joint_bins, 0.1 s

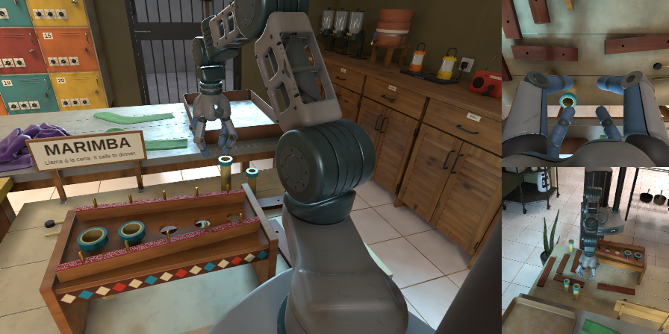R joints 38 -28 32 87 0 62 -33, 621 -180 930, 0 0 -100, 92 38 0, 61, tips 0 -40 157, 39 0 157, 0 40 157, -40 0 157. Torso joints 581. Base. Camera -37 239 1302, 66 -57 -49, -64 -77 2

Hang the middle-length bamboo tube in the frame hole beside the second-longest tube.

127 135 140 111 128 132 121 97 128 128 128 128 128 128 128 128 128 128 128 128 128 128 128 128
